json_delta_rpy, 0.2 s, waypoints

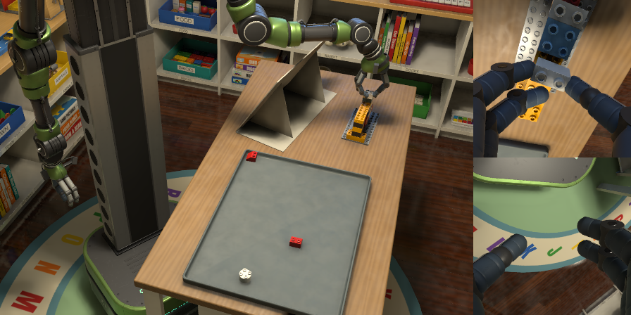R -78 -252 627, 38 8 -92, 90 19 39, 45, tips 0 -32 145, 12 30 147, -12 30 147. L 350 704 927, 1 0 -100, 70 71 1, 18, tips 0 19 144, 12 -22 147, -12 -10 143. Base. Camera 1347 -600 1989, -61 45 -65, 59 81 1

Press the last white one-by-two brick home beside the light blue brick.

{"right": {"position": {"x": -0.1, "y": -0.1, "z": -0.1}, "thumb": {"thumb_x": 0.0, "thumb_y": -0.8, "thumb_z": -0.2}, "index": {"index_x": 0.0, "index_y": 0.3, "index_z": 0.1}, "middle": {"middle_x": 0.0, "middle_y": 0.3, "middle_z": 0.1}}, "left": {"position": {"x": -0.5, "y": -0.1, "z": -0.6}, "rotation": {"roll": 0.0, "pitch": 0.0, "yaw": -0.1}, "grip": 0.02, "thumb": {"thumb_x": 0.0, "thumb_y": -12.3, "thumb_z": -4.7}, "index": {"index_x": 0.0, "index_y": 19.1, "index_z": -7.0}, "middle": {"middle_x": 0.0, "middle_y": 2.0, "middle_z": -1.2}}, "base": {"forward": 0.1, "left": 0.0, "turn_left": 0.0}}
